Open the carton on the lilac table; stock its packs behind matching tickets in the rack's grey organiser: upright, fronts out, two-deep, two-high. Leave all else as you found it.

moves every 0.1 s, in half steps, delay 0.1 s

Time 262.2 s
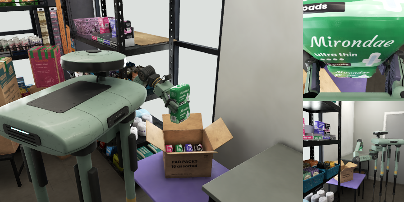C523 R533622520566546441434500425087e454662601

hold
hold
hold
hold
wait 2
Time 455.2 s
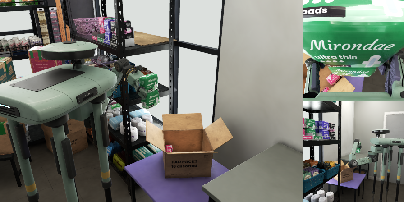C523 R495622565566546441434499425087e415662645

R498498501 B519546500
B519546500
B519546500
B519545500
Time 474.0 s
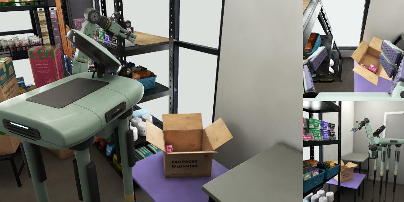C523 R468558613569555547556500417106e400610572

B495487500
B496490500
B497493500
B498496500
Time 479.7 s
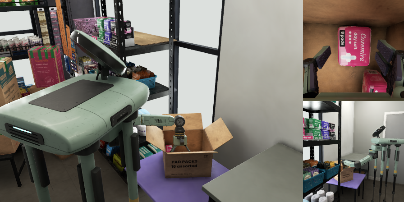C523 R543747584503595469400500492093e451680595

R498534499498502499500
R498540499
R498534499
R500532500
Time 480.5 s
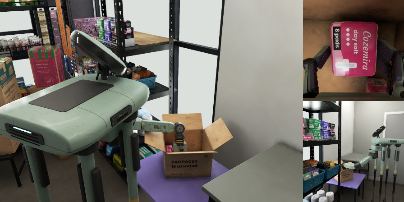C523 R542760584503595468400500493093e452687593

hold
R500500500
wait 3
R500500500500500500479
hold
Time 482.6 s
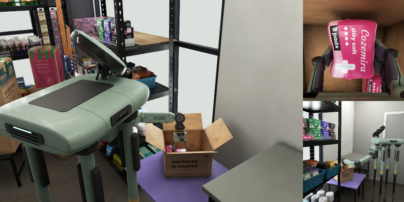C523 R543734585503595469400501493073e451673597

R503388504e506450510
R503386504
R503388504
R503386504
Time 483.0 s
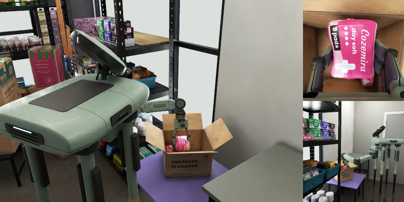C523 R543713586503595469400501493073e452665598

R503388504
R504388505e513416500
R505388503499500502500e509406496
R507398490499494502500
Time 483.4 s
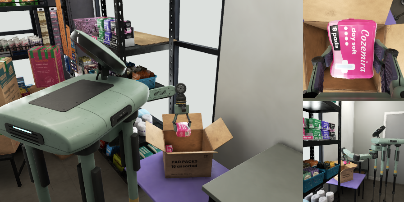C523 R544688587503595469400501493073e454650599

R513410475500484500500
R518446456500474500500
R522480439500466500500
R524500431498462499500
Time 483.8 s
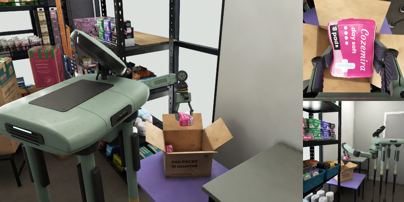C523 R547670582506595469402500482073e456637598

R525502434498462499500
R525500434498462499500
R526500432500462500500e508486497
R524500431500460500500e515486497
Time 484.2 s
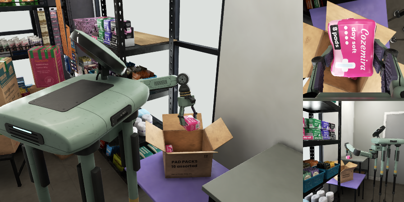C523 R552670567514595472410500456073e456633597

R524500431498460499500
R525500434498462499500
R525500434500462500500
R523500433500462500500
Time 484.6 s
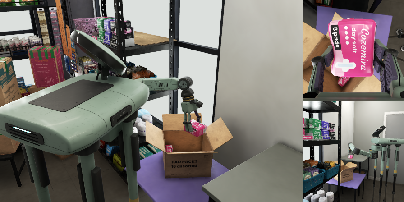C523 R557670552521595477427500432073e460628596

R523500433498462499500e535472489
R526500432498460499500e550494494
R525500434498462499500e556496491
R524500431500462500500e565496488
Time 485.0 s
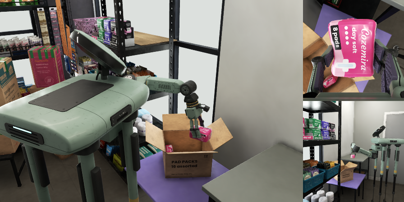C523 R563670536528595485452500412073e472621592

R523498433501462498500e574506487
R523500433500460500500e579504482
R525500434498460499500e578498475
R526498432498460499500e585504470
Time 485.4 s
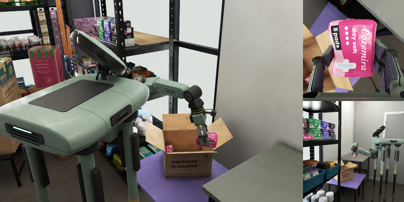C523 R568670522531595494479500402073e488621588

R523498433500462500500e590512465
R524500431500462500500e590506456
R523500433501462498500e585502449
R523500433501460498500e579492442
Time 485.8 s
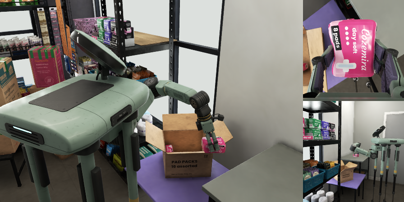C523 R573670509531595501504500400073e502622582

R523500433500462500500e572482436
R525498434498462499500e573496432
R523500433498462499500e570506430
R523500433500462500500e562494424
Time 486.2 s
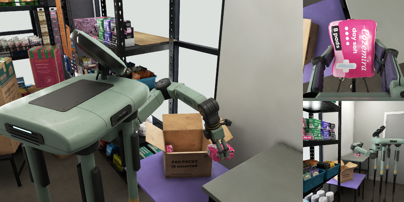C523 R579670493529595511536500407073e523621565

R523500433500462500500e552484421
R521498432499462497500
R523500433499462497500
R523500433500462500500
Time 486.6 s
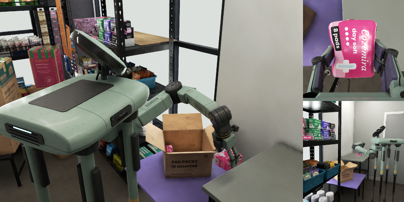C523 R583670480526595518558500418073e531619552

R524500431500462500500
R522498431500462500500
R521500432498462499500
R522510435499462497500
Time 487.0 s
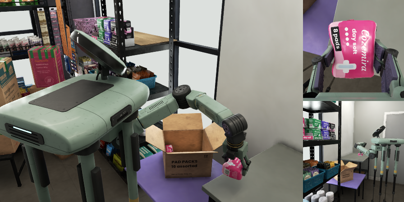C523 R588670466519595525579501438073e539618532

R520526439501466498500
R514560460500478500500e517524450
R506590483
R502592496
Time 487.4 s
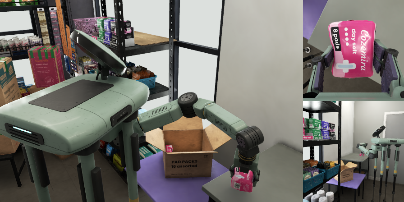C523 R592677454512595529591501459073e544621516

R500578500
R500554500
R499534502
R500514500
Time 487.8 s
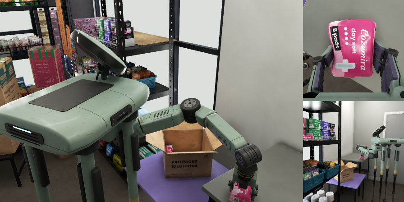C523 R592693453512595529591501459073e546628517

R500504500
hold
hold
R500500500500498500540
R500500500500498500540
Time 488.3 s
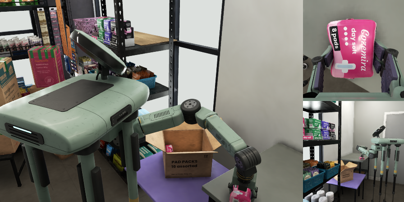C523 R592695453513595529591500459073e546629517

R500500500500500500540
R500500500500500500538
hold
hold
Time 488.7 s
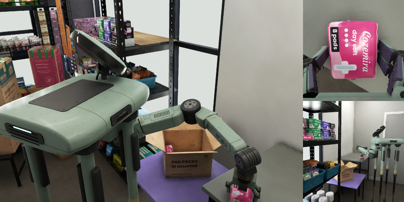C523 R592695453512595529592500460099e546629517

hold
hold
hold
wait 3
R500488500
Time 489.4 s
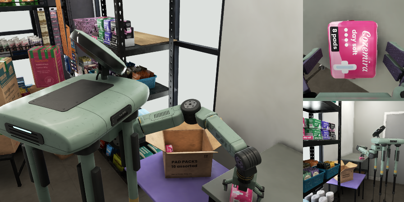C523 R592695453512595529592500460120e546629517

R500468500
R500448500
R500434500
R500436500
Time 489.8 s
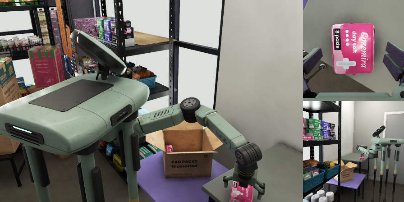C523 R592689453513595529592500460120e545626517

R500448500
R500468500
R500486500
hold
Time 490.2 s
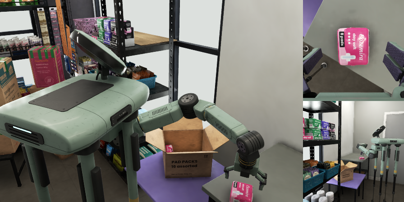C523 R592678453512595529592500460120e544621516

R500500500
hold
R500500500499506502500
R500500500497514505500
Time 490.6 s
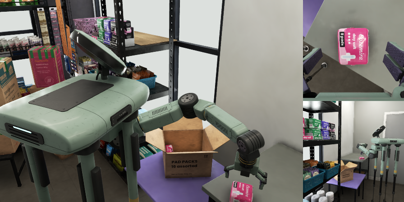C523 R592678453512595529591501458120e544621516

R503500499496522512500
R503500499495530513500
R503500499494534515500
R500498500494534515500
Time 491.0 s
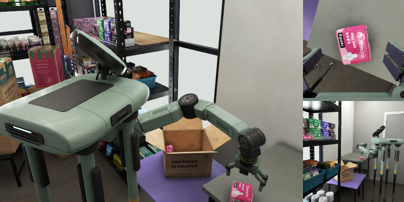C523 R593678453509597523580507441120e544623518

R502498501494534517500
R502500501492532516500
R503500499492534516500
R501498498494534515500
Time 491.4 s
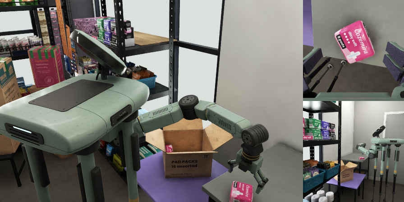C523 R593677453502599516562512422120e545625520

R501498498494534515500
R501500498494534515500
R502500501494532515500
R502498501494534515500
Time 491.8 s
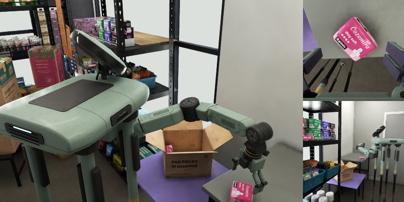C523 R593677453496599513542514410120e545627519

R502498501494534515500
R502500501494534517500
R501500498494532517500e499498484
R501498498494532515500
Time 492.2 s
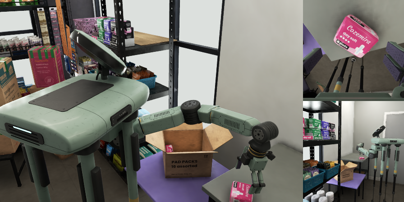C523 R594677453486598511516513402120e546630517

R502496501494534515500
R502498501494534515500
R502500501493534514500e500492478
R500498500494534515500
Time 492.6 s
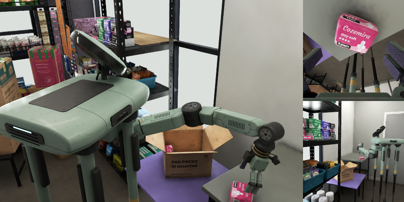C523 R594677453478597511490509401120e547631512

R503498499494534515500e499498468
R508506497494532515500
R519514494496526512500e498508452
R529526488496516507500
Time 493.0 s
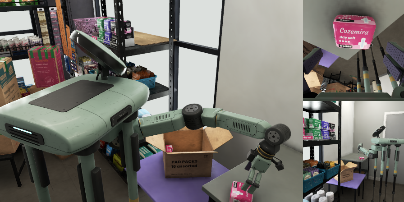C523 R595677453470595513465502406120e547630506

R527524487
R514514494500502500500
hold
hold
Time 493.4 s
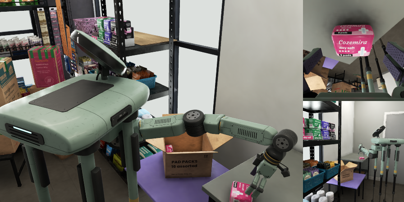C523 R600681451468594513461500408120e547633496

hold
R492524503
R486546506
R485552508
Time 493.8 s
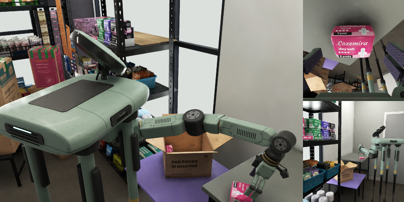C523 R598684451469594514460500408120e547634498

R486540506
R487536504
R488536505
R490536506
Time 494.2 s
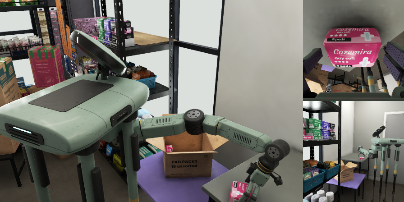C523 R595693452469594514461500408120e548637505

R488532505
R492520503
hold
hold
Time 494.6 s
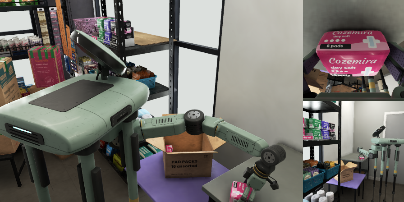C523 R594699453469594514461500408120e549639509

hold
hold
R500500500500500500470
hold
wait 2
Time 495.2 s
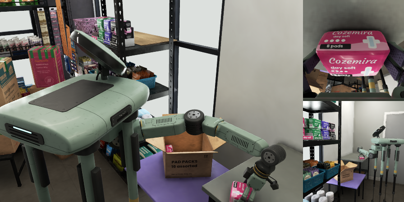C523 R594699453469594514461500408114e549639509

hold
hold
hold
hold
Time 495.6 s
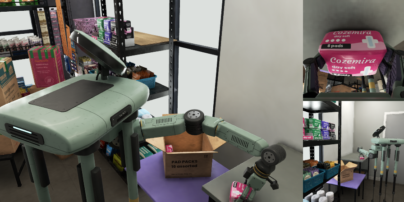C523 R594698453469594513461500408091e549639509

hold
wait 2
R500470500
R502438501
R503410504498500495500
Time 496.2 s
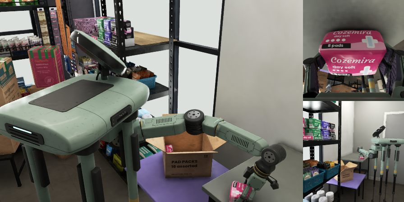C523 R594696453469594513461500408091e549638509

R503402506497500489500
R506430514490500479500
R511466522486500470500
R514490530485500468500
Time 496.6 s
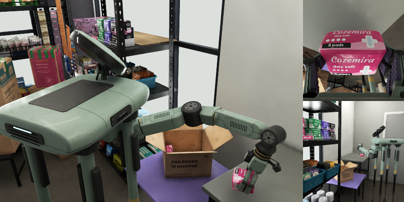C523 R595678455480598509461500408091e545626518

R513498527484500465500
R514500525484502465500
R514500525484502465500
R514500525484500465500e475512584
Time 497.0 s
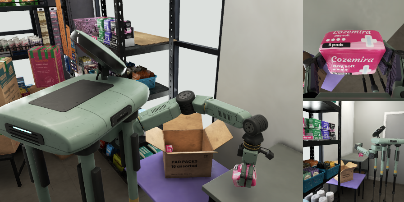C523 R598678461506600498460501408091e540623537

R513500527483500467500e474522581
R514500525483500467500e469518577
R515498528484500465500
R512498524484500465500
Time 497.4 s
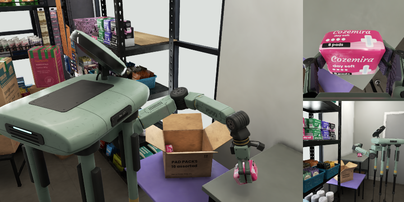C523 R600678466528595488460500408091e535626550

R513500527484500465500
R513498527484500465500
R514498525484500465500
R512498524485500468500
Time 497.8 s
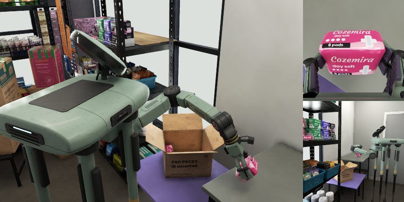C523 R603677472552583478460500408091e527628564

R511498526485500468500
R513498527484502465500
R513498527485502463500
R511498526484500465500
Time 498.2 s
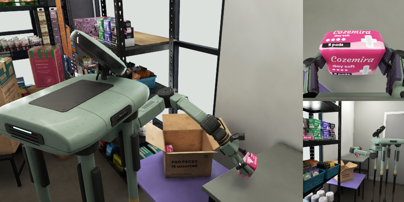C523 R606677477570564469460500408091e519636575

R511500526484500465500
R510520523485500468500
R510542519489500474500
R506554510495500484500
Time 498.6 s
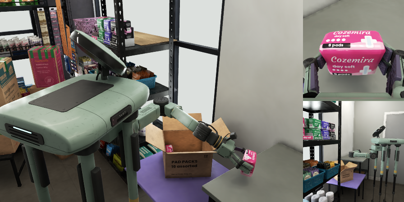C523 R608678483583541463460500408091e511655583

R501554503e487562500
R498546499e492538498
R500532500e496522498
R501516503e499510497
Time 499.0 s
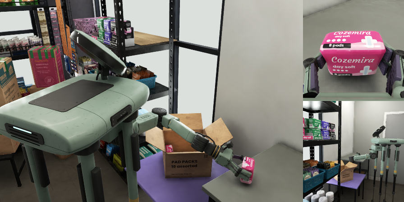C523 R609689484586534462459500409091e508671583

Re497506501
R500500500
hold
hold
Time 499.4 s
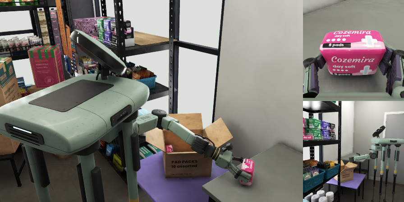C523 R609691484586534462460500409091e507673583

R500500500500500500527
hold
hold
hold
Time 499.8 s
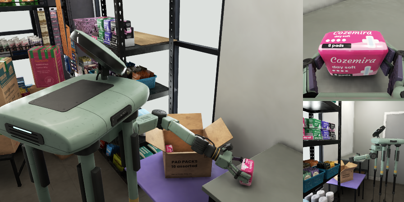C523 R609691484586534462460500409099e508673583

hold
hold
hold
hold
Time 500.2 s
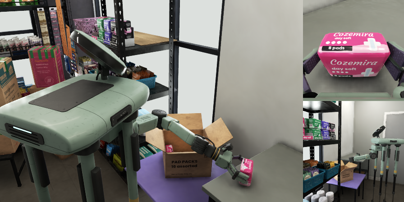C523 R609691484586534462460500409118e508673583

R497498501
R485492508e487490511
R469484516e474484520
R457478518e465484525
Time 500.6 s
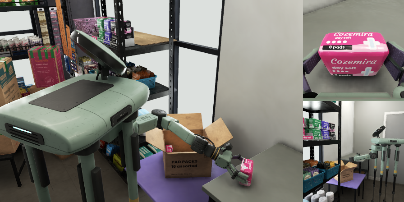C523 R608690484586534462460500408118e507672584

R456478520e463484524
R461482518e467484521
R469484513e474486516
R481490506e484492510
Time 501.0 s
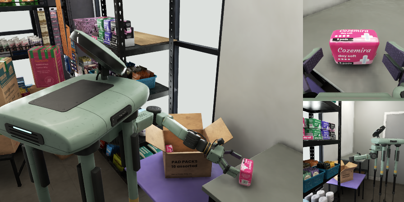C523 R599686489586534462460500408118e499668589

Re494500503
hold
hold
R496486503503500508460
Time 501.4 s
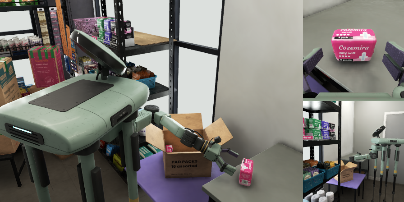C523 R596685489586534462460500409118e497668590

R490472506509500518460e511404506
R483460507513500527460e512360499
R480456508513500531460e503346490
R479452510514500534460e496346478
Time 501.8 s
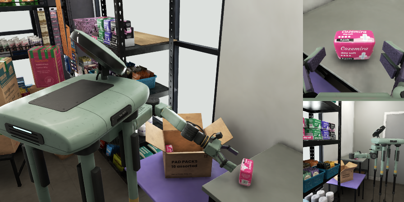C523 R594680491581546464460501408106e499651590

R481450510514500534460e492372471
R478450511516500535467e499410472
R476456517516502535500e502454483
R469468534515508532500e494480495
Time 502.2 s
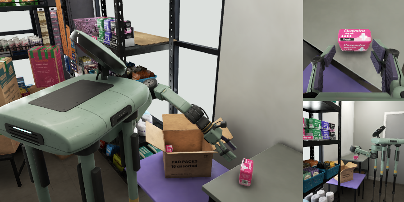C523 R590669493567568471460501408070e498624585

R461478554516514531500e478492507
R457498575514520525500e461514523
R456516590512524520500e449534534
R456526599512526515500e442546538
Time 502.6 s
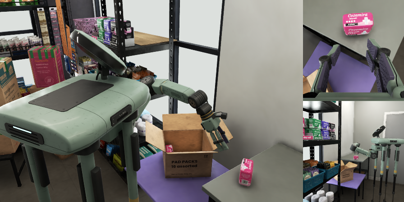C523 R581664506547584474449502414056e490624589

R456530599511526514500
R457532601509526514500
R457534601510526512500e439528522
R457534601510526512500e442522517
